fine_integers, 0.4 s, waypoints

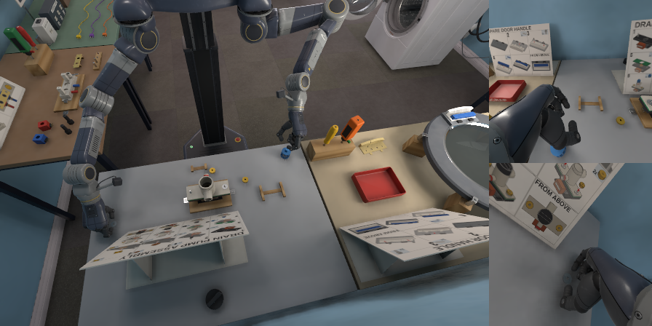R 624 -443 5, -1 0 -100, 100 -1 -1, 19, tips 16 23 106, 17 70 107, 6 43 74, -10 40 66, -21 40 59. L 487 255 152, 20 -47 -86, -93 -37 -1, 16, tips 17 -26 107, 17 -69 108, 6 -44 74, -10 -40 66, -22 -39 59. Base. Camera 939 -21 863, -49 13 -86, 21 98 3
62394,-44341,453,-22272,-22112,124,1881,1622,2294,10629,1689,7005,10734,602,4346,7412,-1023,4006,6580,-2107,3950,5935,48681,25485,15194,23003,-15561,6402,1552,1691,-2576,10668,1695,-6879,10804,601,-4377,7383,-958,-4012,6572,-2153,-3872,5936,0,0,0

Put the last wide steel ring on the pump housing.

62382,-44351,-488,-22296,-22126,104,1873,1626,2274,10636,1711,7064,10709,601,4347,7467,-1035,4010,6586,-2066,3951,5941,48671,25512,15220,23001,-15563,6411,1560,1687,-2570,10668,1682,-6868,10796,600,-4389,7370,-963,-4017,6536,-2134,-3868,5931,9,-5,0
